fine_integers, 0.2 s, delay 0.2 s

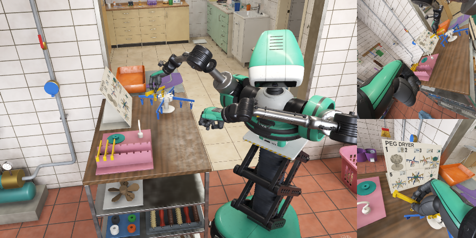R 211 -676 218, 34 2 -94, 10 -99 1, 2, tips 15 38 124, 24 55 125, 6 55 125, -10 43 56, -22 42 51. L 453 -80 305, 0 -36 -93, -2 93 -36, 0, tips 21 -44 80, 17 -48 124, 6 -44 74, -10 -40 66, -22 -39 60. Base. Camera 1230 525 907, -62 -61 -49, -69 72 -4
21081,-67607,21825,-30834,-1569,-5497,161,1455,3799,12443,2386,5466,12539,590,5454,12542,-991,4304,5574,-2196,4201,5057,45305,-7968,30501,271,-30831,5731,0,2074,-4385,8034,1721,-4764,12446,576,-4374,7430,-994,-4002,6638,-2212,-3865,5975,0,0,0

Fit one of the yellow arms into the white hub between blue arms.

9603,-72564,21884,-31305,2641,-5485,0,1584,4865,12113,2262,4905,12337,556,4882,12287,-1022,4243,5599,-2145,4161,5086,45282,-7965,30510,268,-30834,5725,0,2057,-4430,8019,1747,-4825,12437,591,-4308,7448,-995,-4002,6628,-2210,-3865,5967,5,-5,0
